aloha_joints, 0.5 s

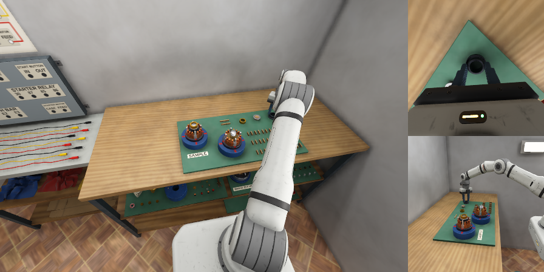R joints 33 62 51 0 68 11, 672 -390 40, -1 1 -100, -69 -72 0, 39. Torso joints 451. Base. Camera 2 136 680, 66 -11 -74, -17 -99 0
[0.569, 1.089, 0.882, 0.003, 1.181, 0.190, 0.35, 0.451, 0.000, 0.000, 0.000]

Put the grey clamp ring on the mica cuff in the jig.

[0.541, 0.906, 1.092, 0.003, 1.153, 0.217, 0.00, 0.451, 0.000, 0.000, 0.000]
